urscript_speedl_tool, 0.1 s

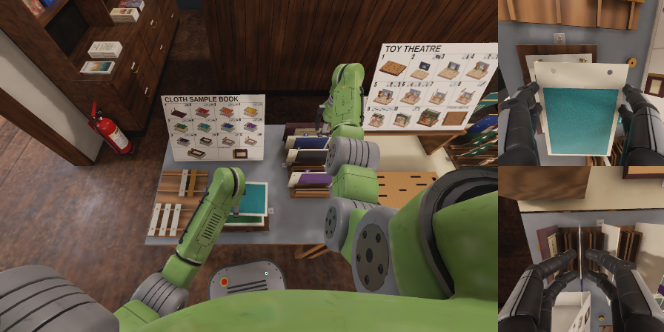R 304 674 556, -1 100 -1, 1 -1 -100, 12, tips 19 -14 147, 18 14 147, -18 14 146, -18 -14 147. L -64 747 292, -4 98 22, 5 -22 98, 124, tips 18 70 148, 18 -70 147, -18 -70 147, -18 69 148. Base. Head -10 60. Camera 1648, 0 87 50, 100 0 0

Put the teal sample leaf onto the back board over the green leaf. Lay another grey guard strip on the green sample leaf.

speedl(in_tool([-0.002, -0.004, 0.004, 0.00, 0.00, 0.00]), a=5) # right
rq_move(231) # right
set_thumb([0.000, 0.000, 0.000]) # right
set_index([0.000, 0.000, 0.000]) # right
set_middle([0.000, 0.000, 0.000]) # right
set_ring([0.000, 0.000, 0.000]) # right
speedl(in_tool([0.011, -0.041, 0.047, 0.53, -0.06, -0.07]), a=5) # left
rq_move(35) # left
set_thumb([0.000, 0.000, 0.000]) # left
set_index([0.000, 0.000, 0.000]) # left
set_middle([0.000, 0.000, 0.000]) # left
set_ring([0.000, 0.000, 0.000]) # left
set_base([0.000, 0.000, 0.00])
set_head([0.00, 0.00])
